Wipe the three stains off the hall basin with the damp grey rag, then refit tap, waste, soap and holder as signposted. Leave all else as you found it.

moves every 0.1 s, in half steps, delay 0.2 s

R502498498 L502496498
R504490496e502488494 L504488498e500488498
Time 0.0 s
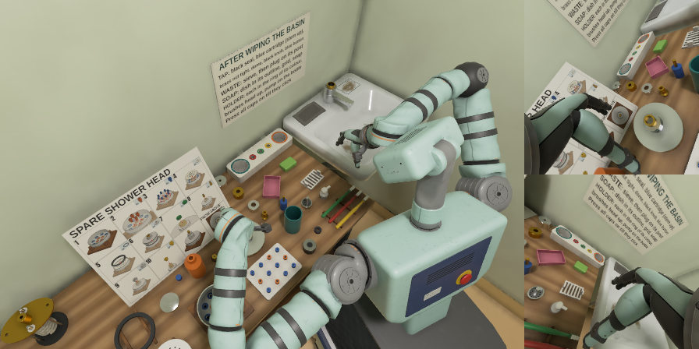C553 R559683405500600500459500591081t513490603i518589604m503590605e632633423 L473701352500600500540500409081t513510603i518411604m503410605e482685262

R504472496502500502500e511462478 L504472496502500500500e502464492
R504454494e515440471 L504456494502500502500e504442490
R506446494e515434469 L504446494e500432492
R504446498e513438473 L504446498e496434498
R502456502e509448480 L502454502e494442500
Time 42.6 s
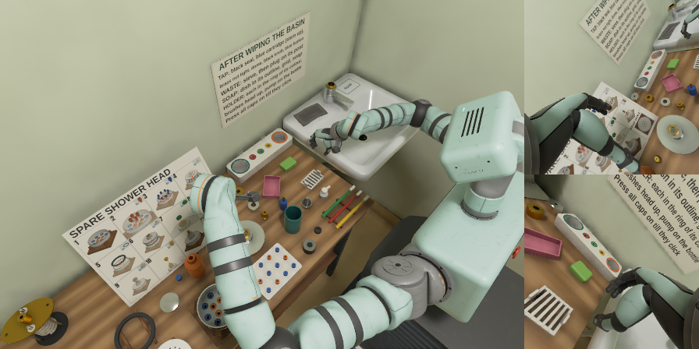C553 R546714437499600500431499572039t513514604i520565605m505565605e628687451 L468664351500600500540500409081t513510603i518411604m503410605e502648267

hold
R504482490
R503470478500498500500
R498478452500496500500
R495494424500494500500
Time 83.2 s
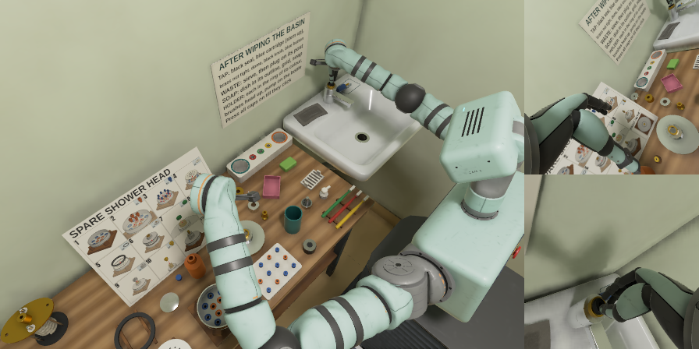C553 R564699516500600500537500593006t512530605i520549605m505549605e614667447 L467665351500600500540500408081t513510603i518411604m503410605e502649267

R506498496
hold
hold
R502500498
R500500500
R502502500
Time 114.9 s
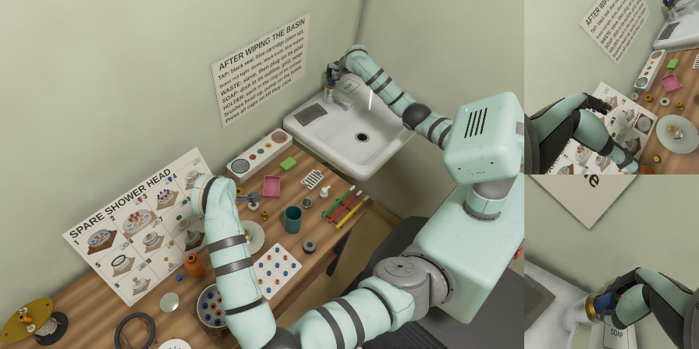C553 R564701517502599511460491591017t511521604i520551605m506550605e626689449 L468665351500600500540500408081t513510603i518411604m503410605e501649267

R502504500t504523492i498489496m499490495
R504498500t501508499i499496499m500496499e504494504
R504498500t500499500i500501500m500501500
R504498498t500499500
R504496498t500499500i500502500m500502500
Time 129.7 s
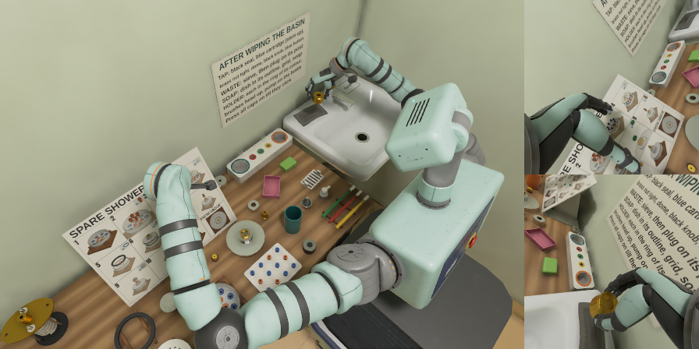C553 R548687485499600500401499511034t513513604i521559605m505560605e629683463 L445665359500600500540500408081t513510603i518411604m503410605e479649274

R555482605
R546488586
R535492564
R522500539
R511504521
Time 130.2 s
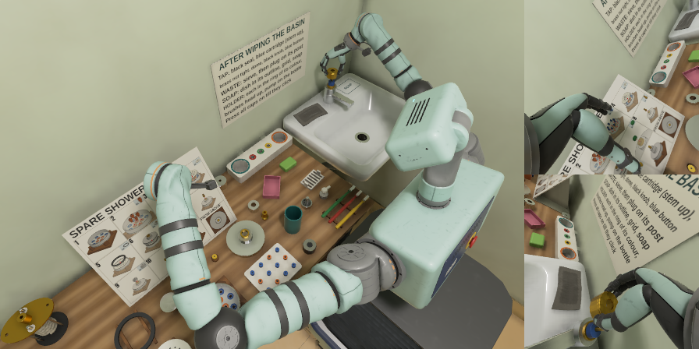C553 R562683512499600499401499511034t513513604i521559605m505560605e626675464 L445665359500600500540500408081t513510603i518411604m503410605e479649274

hold
R502498500
hold
hold
hold
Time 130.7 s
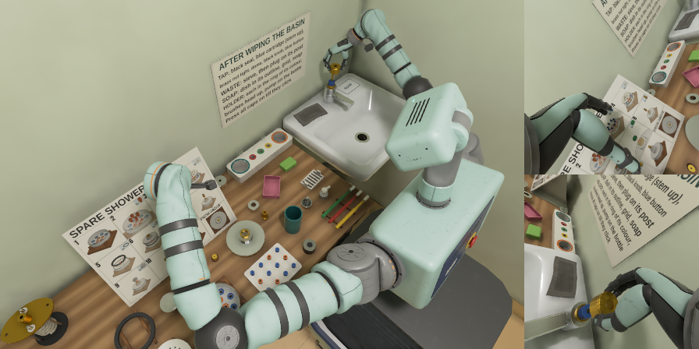C553 R564684516500600500401500511034t513513604i521559605m505560605e626674464 L445665359500600500540500408081t513510603i518411604m503410605e479649274

hold
R500496496
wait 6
R500514498
R498532498
R498540498
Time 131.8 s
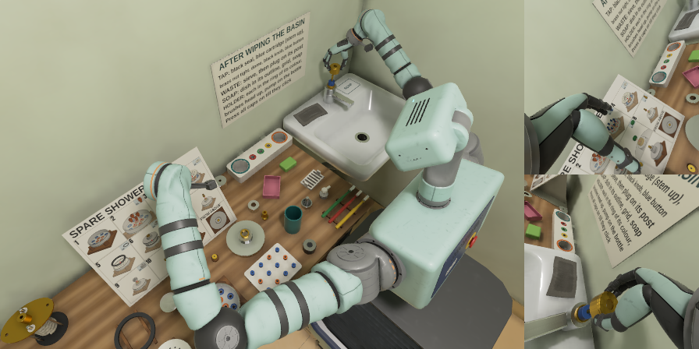C553 R564685516500600500401500511034t513513604i521559605m505560605e626675464 L445665359500600500540500408081t513510603i518411604m503410605e479649274

R498540498
R500540496500500498500
R500536498
R500526498
R502518498
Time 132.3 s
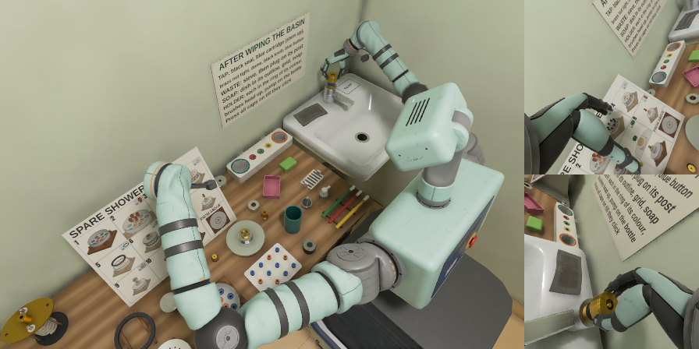C553 R563697516501600500401501511034t513513604i521559605m505560605e627682463 L445665359500600500540500408081t513510603i518411604m503410605e479649274

hold
R502500498
hold
hold
R502500498500518502500
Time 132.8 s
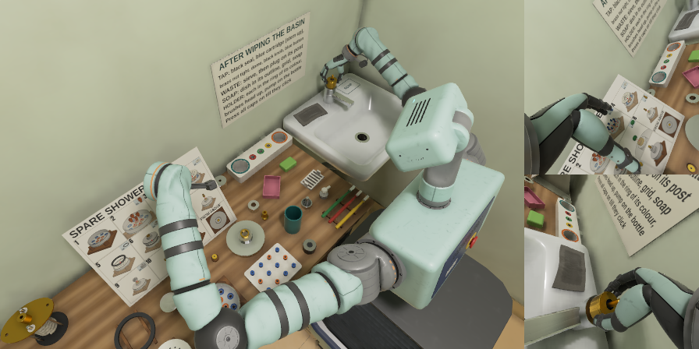C553 R563700516501600500401501512034t513513605i521558605m505560605e627683463 L445665359500600500540500408081t513510603i518411604m503410605e479649274

R502500500500542502500
R502500500500570500500
R502500500500590500500t503521496i497490498m501490497e526514497
R502500502500600500500
R502500500500602502500
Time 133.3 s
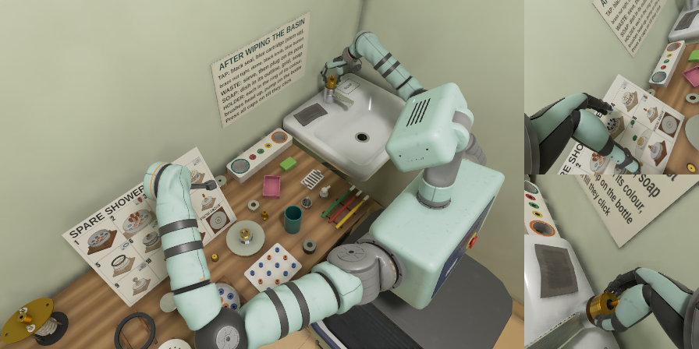C553 R563700516501600500418500557034t512513604i520558605m505560605e634686462 L445665359500600500540500408081t513510603i518411604m503410605e479649274

R502500500500602502500
R504500500500602500500
R504500500500602500500
R504500500500600500500
R504498498500590498500
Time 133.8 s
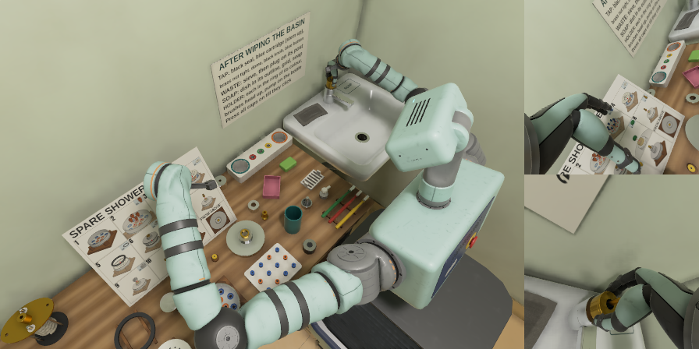C553 R563700517500600500490500599034t512513605i519559605m506561605e630684463 L445665359500600500540500408081t513510603i518411604m503410605e479649274

R502498498502572498500
R502498498502542498500
R502498496500516500500
hold
hold
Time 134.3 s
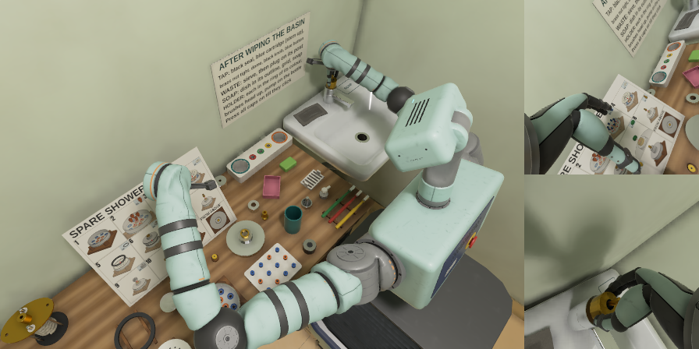C553 R564700517500600500550500586034t512513605i519559605m506561605e613681461 L445665359500600500540500408081t513510603i518411604m503410605e479649274

R502498496500494500500t503516497i499492498m499492497
R502498494500486500500t501505499i500497499m500497499
R502500494500470500500t500499500i500501500m500501500
R502500494500450500500t499498500
R502500494500428500500t499498500i499501500m500501500
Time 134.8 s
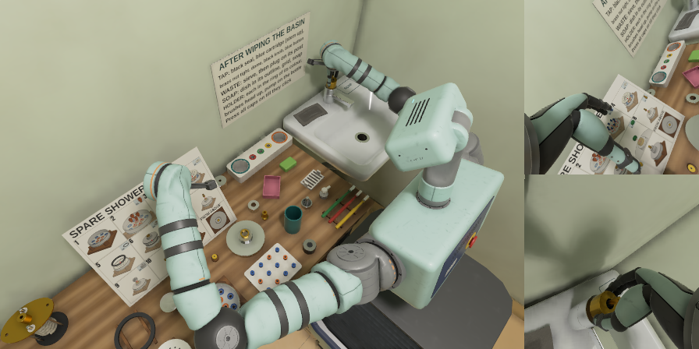C553 R564700517500600500543500590036t513513604i520560605m506562605e615681462 L445665359500600500540500408081t513510603i518411604m503410605e479649274

R502500496498410500500t499497500i500501500m500502500
R502498496498402502500t499495500i500505500m500506500
R502498498500400502500t500496500i500508499m500507499
R502498498500402500500t500499500i500508499m500505499
R504498500500402500500i501503500m500502500
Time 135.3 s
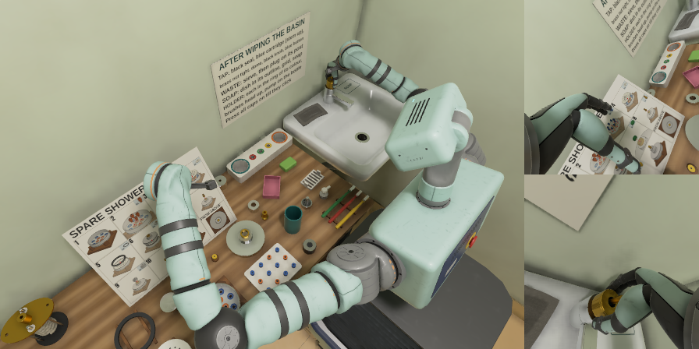C553 R563701516501600500459500591047t512508605i519567606m506568605e634685462 L445664359500600500540500408081t513510603i518411604m503410605e479649274

R504500500500402502500e488510499
R502500500500402502500
R502500500500402500500i500499500
R502498498500402500500
R500498498500414500500
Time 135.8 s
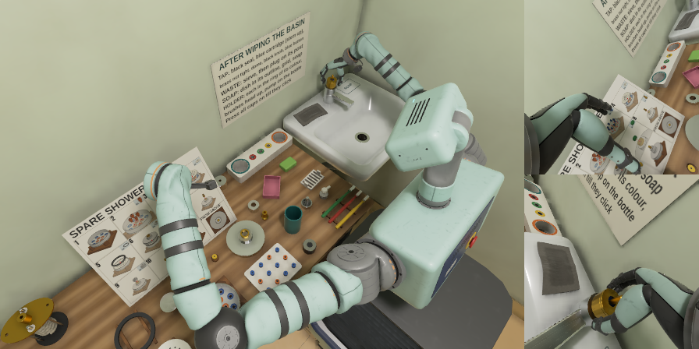C553 R564702517500600500402500521049t512509604i520570606m506570605e630685462 L445665359500600500540500408081t513510603i518411604m503410605e479649274

R500498498502430500500
R502498496502458500500
hold
R504496496
hold
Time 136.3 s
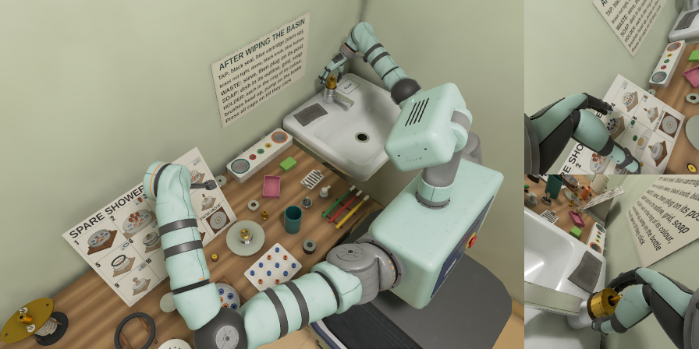C553 R563702517499600500405499469049t512509604i520570605m506570605e615674463 L445665359500600500540500408081t513510603i518411604m503410605e479649274

hold
hold
hold
R504498494
hold
hold
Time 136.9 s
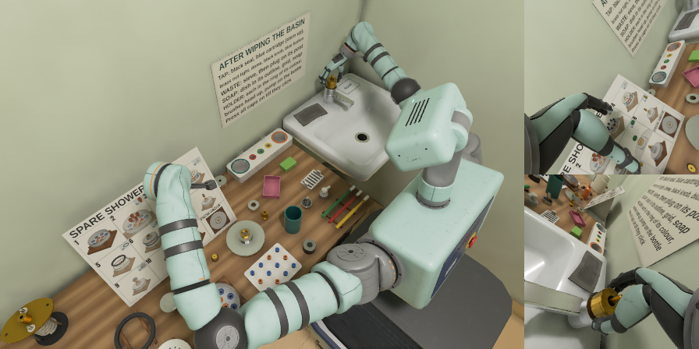C553 R563702517500600500405500470049t512509604i520570605m506570605e616674463 L445665359500600500540500408081t513510603i518411604m503410605e479649274

hold
Rt501505500i500495500m499495500
hold
Rt500505500i500495500m500495500
Rt500504500i500495500m500495500
Rt500504500i500495500m500495500
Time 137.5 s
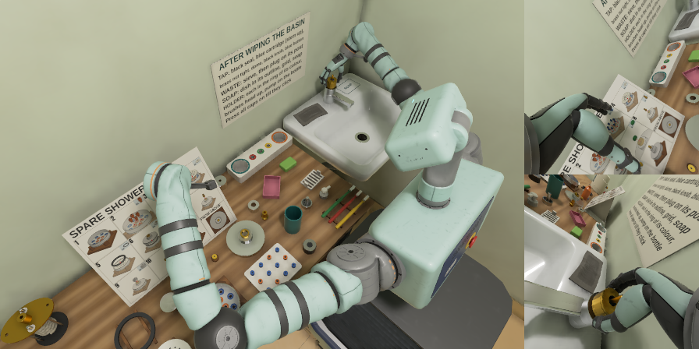C553 R564702517500600500405500470041t513512605i520566605m505566605e616674463 L445665359500600500540500408081t513510603i518411604m503410605e479649274

Rt500499500i500497500m500495500
Rt500502499m500498499
Rt501509499i499496499m500496499
Rt501516497i499493498m500494497
Rt501517497i499492498m500493498
R502496498500508500500t501517497i499491499m500492498
R502496498500524500500
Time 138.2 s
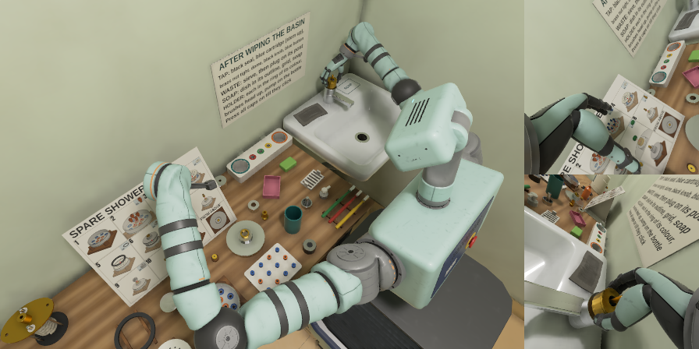C553 R564702517500600500405500470035t513515604i520562605m505562605e616674463 L445665359500600500540500408081t513510603i518411604m503410605e479649274

R502496496500550500500
R504498498500578500500i499491498
R504498498500596500500
R502496496500604502500e554528492
R502498496500604502500
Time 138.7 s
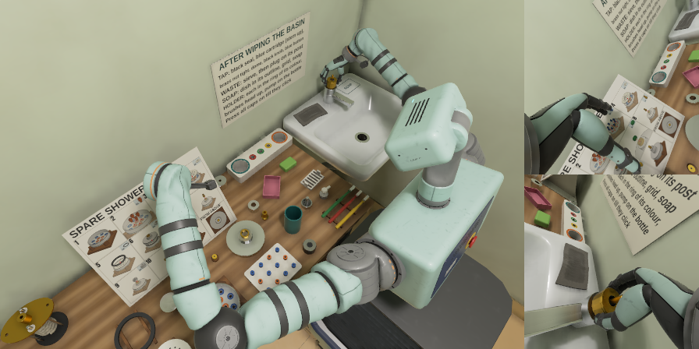C553 R564702517501600500403501525034t512515604i521562606m506562605e631684462 L445665359500600500540500408081t513510603i518411604m503410605e479649274

R502498496500604502500
R502496496500606500500
R502496498500604500500t504516497m499491497
R502498498500604500500e440496503
R502496498500606500500
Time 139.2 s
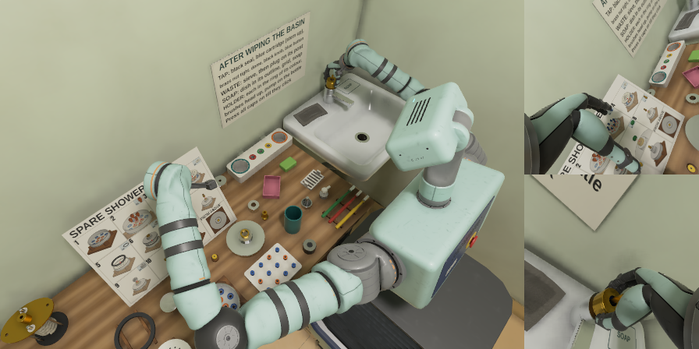C553 R564702517500600499468500595034t511516604i521562605m505562605e634684462 L445665359500600500540500408081t513510603i518411604m503410605e479648274

R500496498502598498500
R500496496502586498500
R500496496500560498500
R500496498500528498500
hold
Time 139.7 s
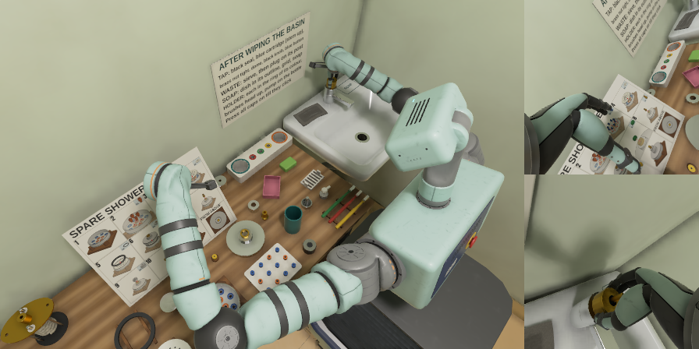C553 R564702517500600500548500588034t512516605i521562605m505562605e616682462 L445665359500600500540500408081t513510603i518411604m503410605e479649274

hold
R502496496
hold
hold
R502496496500494500500t501508499i499495499m500496499
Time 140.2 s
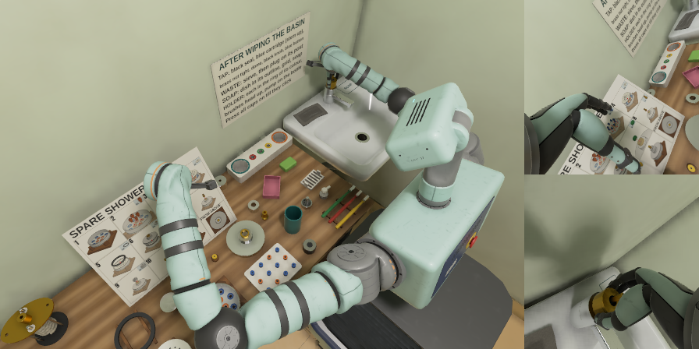C553 R564702517500600500551500586034t512516604i521562605m504562605e614682461 L445665359500600500540500408081t513510603i518411604m503410605e479649274

R502496496500486500500t500501500i500500501m500499500
R502496498500468500500t500499500i500501500m500501500
R502496498500450500500t499498500i500501500m500502500
R502496498500428500500t499498500i500502500m500502500
R502496498498410500500t500497500i500503500m500502500
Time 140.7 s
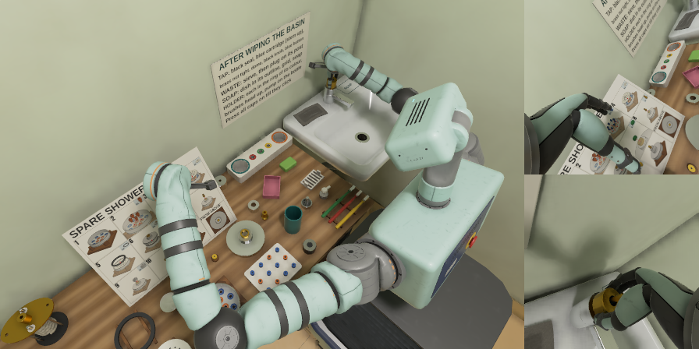C553 R564702517500600500534500594037t513514605i521564606m504564605e618683462 L445665359500600500540500408081t513510603i518411604m503410605e479649274

R504496498498404500500t500495500i500506500m500505500
R504498498500402502500i500504500m501505500
R502498500500400502500m501503500
R502496500500400500500t500499500
R502496500500402502500i499500500
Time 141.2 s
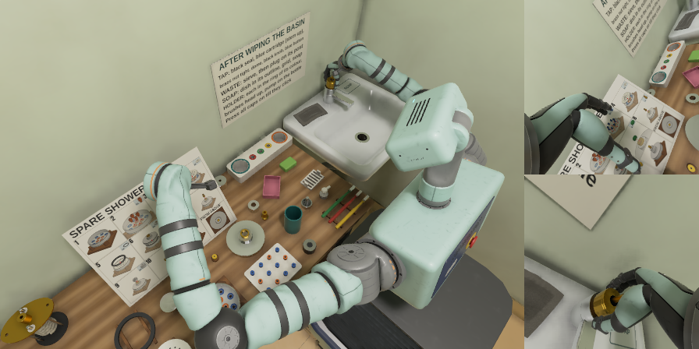C553 R564702516501600500443500582048t512509605i521569606m505570605e636685462 L445665359500600500540500408081t513510603i518411604m503410605e479649274

R502498500498402502500
R502498498500402500500
R502496498500404500500
R502496498500414500500
R500496496502430500500
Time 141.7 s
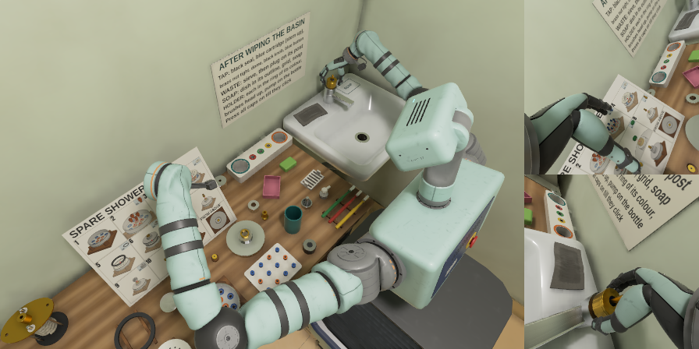C553 R564702517500600499400500503049t512509605i520569606m505570605e627682463 L445665359500600500540500408081t513510603i518411604m503410605e479649274

R502496496502460500500
hold
hold
hold
R502498496500500500500t500502500i500498500m500497500
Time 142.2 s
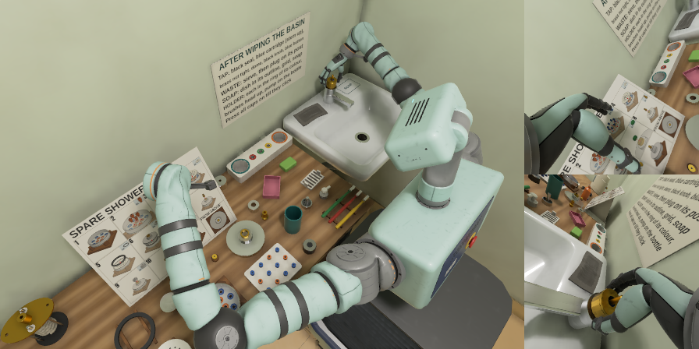C553 R563702517500600500405500470049t512509605i520569606m505570605e616674463 L445665359500600500540500408081t513510603i518411604m503410605e479648274

R502498496t500505500i500496500m500495500
Rm500495500
Rt500505500i500495500m500495500
Rt500504500i500494500m500495500
Rt500501500i500494500m500495500
Ri500498500m500499500
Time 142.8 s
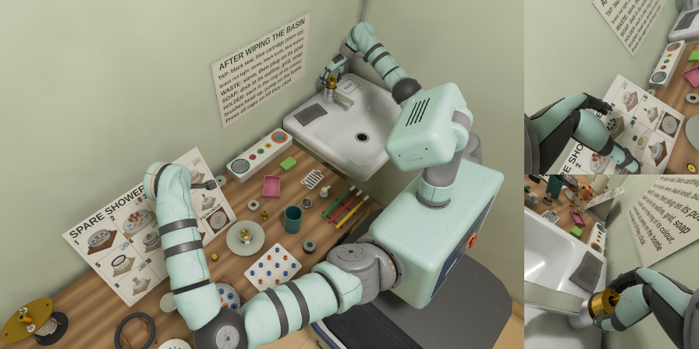C553 R564702517500600500405500470039t512513605i520564606m505564605e616674463 L445665359500600500540500408081t513510603i518411604m503410605e479649274

Rt501507499i500496499m500497499
Rt501514497i499493498m500495498
Rt502518496i499492498m500493497
R502496496500502500500i499492498
R502496496500516500500t502517497i499490498m500491498
R502496498500534500500
R504496498500564500500
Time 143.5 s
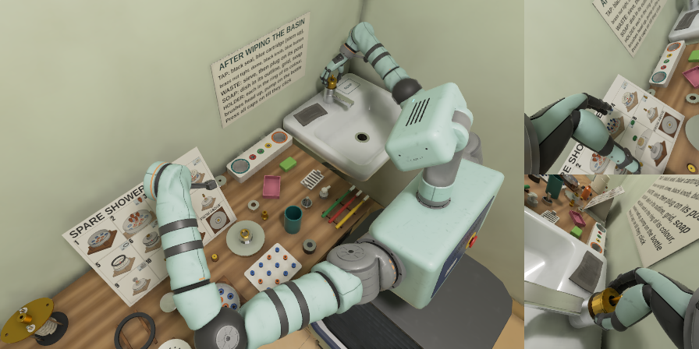C553 R564702517500600500404500472035t512515604i520562605m505562605e618676463 L445665359500600500540500408081t513510603i518411604m503410605e479649274

R504496496500590500500e576552495
R504496496500602500500
R502496496500606502500
R502496496502604502500
R502496496500604500500e496496500
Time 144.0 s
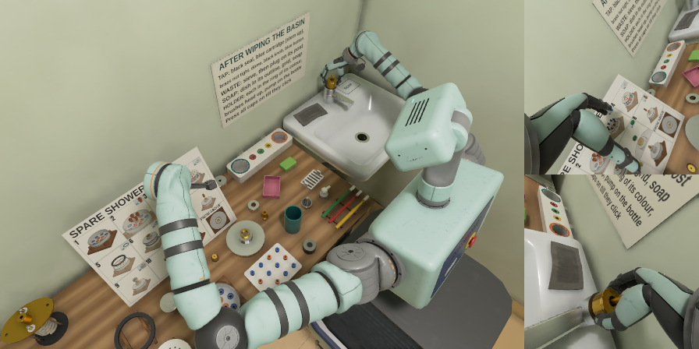C553 R564702517501600500410501544034t512515604i520562605m505562606e636685462 L445665359500600500540500408081t513510603i518411604m503410605e479649274

R502496496500604500500
R500496496502604500500
R502496498500606500500
R500496498500604500500
R500496496502592498500
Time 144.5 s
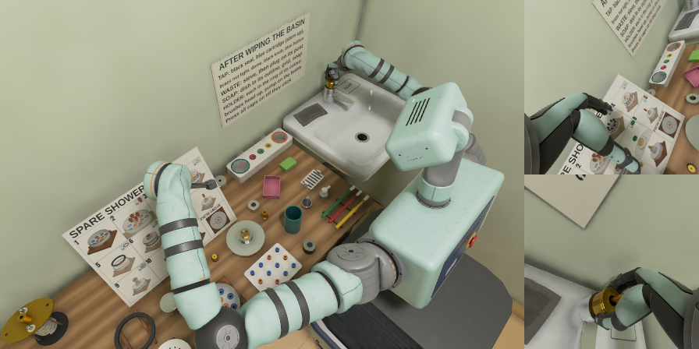C553 R564702517500600500488500599034t512516604i521562605m505562606e629682463 L445665359500600500540500408081t513510603i518411604m503410605e479648274

R500496496502574498500
R502496498500542498500
hold
R502494496500504500500
hold
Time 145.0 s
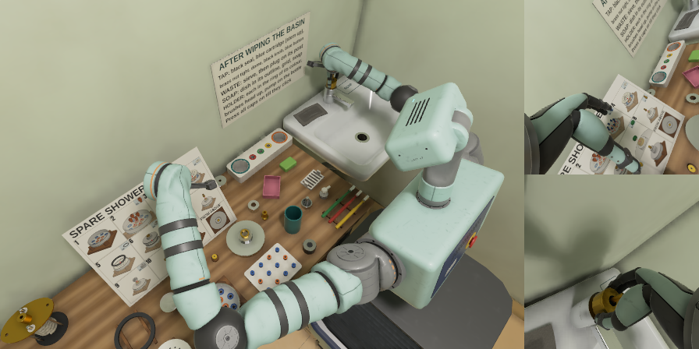C553 R564702517500600500549500587034t512516605i521562605m505562606e616680462 L445665359500600500540500408081t513510603i518411604m503410605e479649274

hold
R502496496500494500500t503512498i499492499m500493498
R502496498500486500500t501504500i499497500m500497500
R502496498500468500500t500499500i500501500m500501500
R500496498500450500500t499499500i500501500
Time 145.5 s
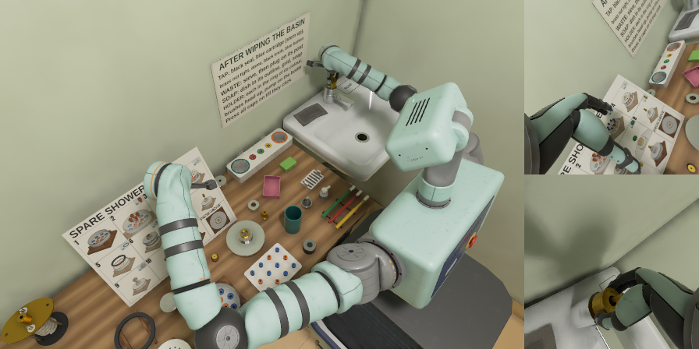C553 R564702517500600500548500588035t513515605i521562606m505562606e617680462 L445665359500600500540500408081t513510603i518411604m503410605e479648274

R502498498500428500500t499498500i500502500m500502500
R502498498500410500500t499498500i500502500m500502500
R504496498500402500500t499495500i500506500m500506500
R504496498498402502500t500495499m500506499
R504496498498402502500t500497499m500504499
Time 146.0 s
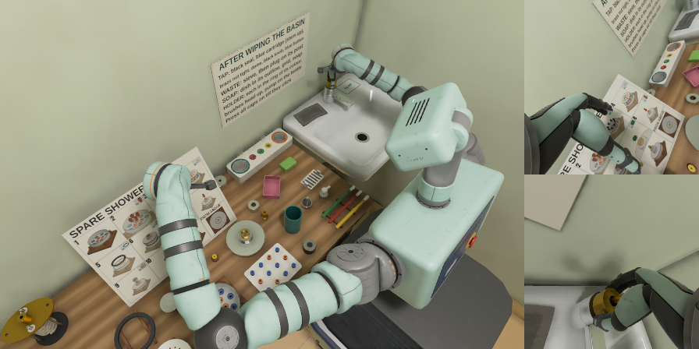C553 R563702516501600500496500600040t512513605i521565606m505565606e629682463 L445665359500600500540500408081t513510603i518411604m503410605e479649274

R502498500500402502500t501499500
R502498500500402500500m500499500
R502498500500402500500m500499500
R502496500500402500500
R502498498500402500500i499500500
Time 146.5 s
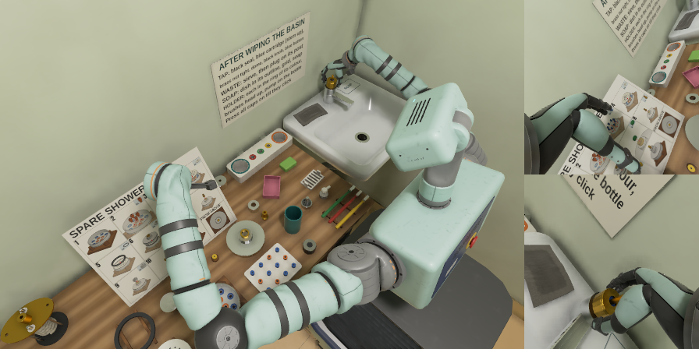C553 R564702516501600500412501548049t512509604i521570606m505570605e635684462 L445665359500600500540500408081t513510603i518411604m503410605e479649274

R502496498500412500500
R500496496500430500500
R500496494500460500500
hold
hold
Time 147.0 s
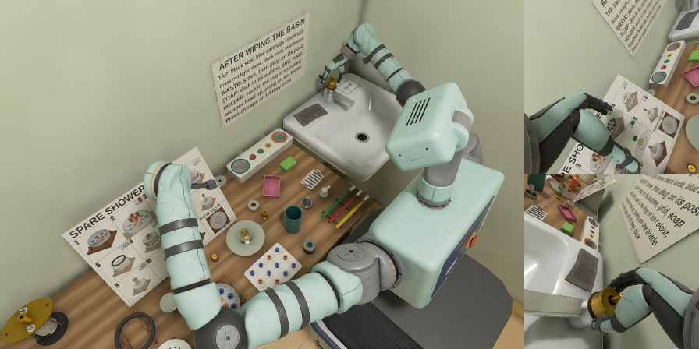C553 R564702517500600499403500475049t513509605i520570606m505570605e619675463 L445665359500600500540500408081t513510603i518411604m503410605e479649274

R506498498502500500500
R504498498
hold
Rt500502500i500498500m500497500
Rt500505500i500496500m500495500
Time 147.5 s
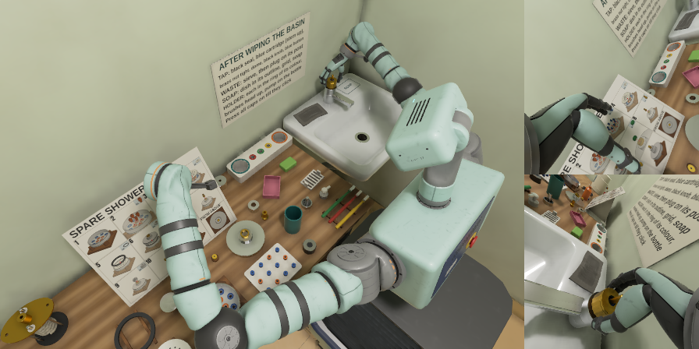C553 R564702517500600500405500469049t513509605i520570606m505570605e616673463 L445665359500600500540500408081t513510603i518411604m503410605e479649274

Rm500495500
Rt500504500i500495500m500495500
Rt500504500i500495500m500495500
Rt500504500i500494500m500495500
Rt500499500i500496500m501500500
Rt500506499i500496499m500497499
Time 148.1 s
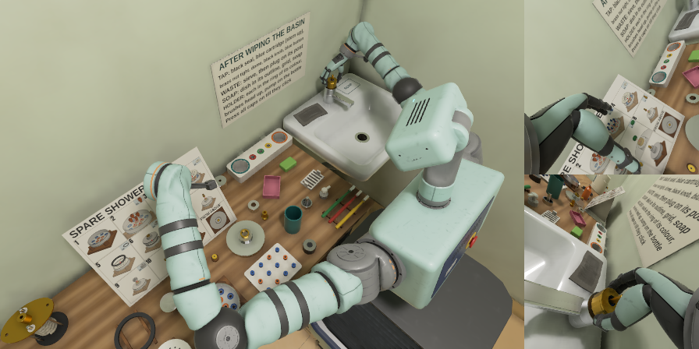C553 R564702517500600500405500469037t513514605i520564606m505563606e616673463 L445665359500600500540500408081t513510603i518411604m503410605e479648274

Rt501513497i500494498m500495498
Rt501518496i499492498m499492497
R504496496500504500500
R502496496500516500500i499490498m500491498
R502496496500534500500t502516497
R504496496500564500500m500492498
R504496498500590500500e574548495
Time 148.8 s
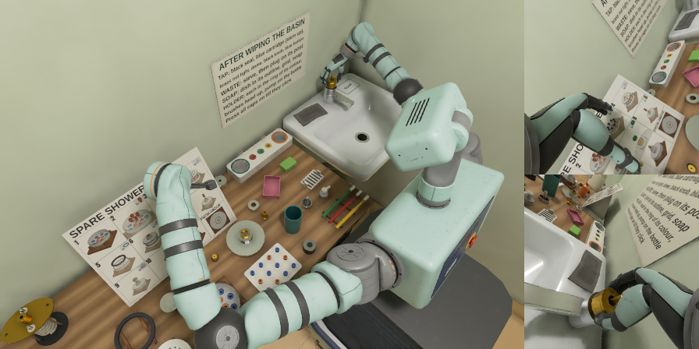C553 R564702517500600500402500478035t512515604i520562605m505562605e622677463 L445665359500600500540500408081t513510603i518411604m503410605e479648274

R504496496500602502500
R502496496500604502500
R502496496500604500500
R502496496500604500500e498494502
R500496496500606502500
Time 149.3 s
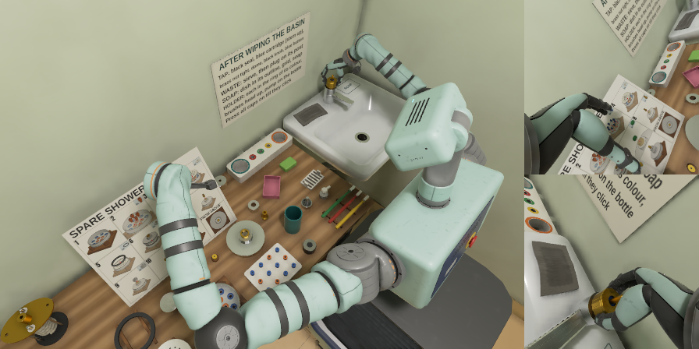C553 R564702517501600500420501561034t511516604i520562605m505562605e638683462 L445664359500600500540500408081t513510603i518411604m503410605e479649274

R500496496500606500500
R502496496500604500500t505516497m500491498
R500496498502602498500
R500496498502592498500
R500496496502576498500
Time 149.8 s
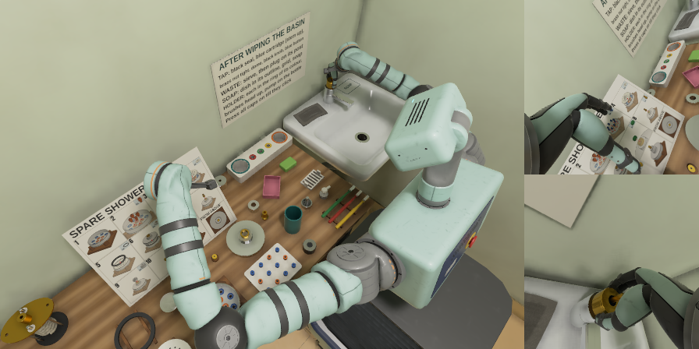C553 R564702517499600499507501600034t513516604i520562605m505562605e626680463 L445665359500600500540500408081t513510603i518411604m503410605e479649274

R500494498500544498500
hold
hold
R502496498
hold
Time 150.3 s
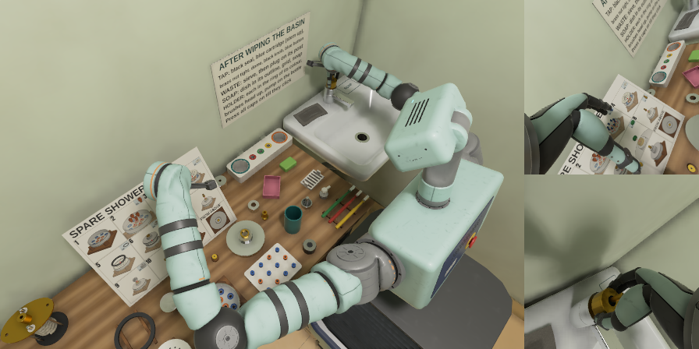C553 R564702517500600500550500586035t513515604i520562605m505562605e617678463 L445665359500600500540500408081t513510603i518411604m503410605e479649274

hold
hold
R500496498500494500500t503514498i499492499m500493498
R498496498500486500500t501506499i499497499m500497499
R498496498500470500500t500499500i500501500m500501500
R500496498500450500500m500501500
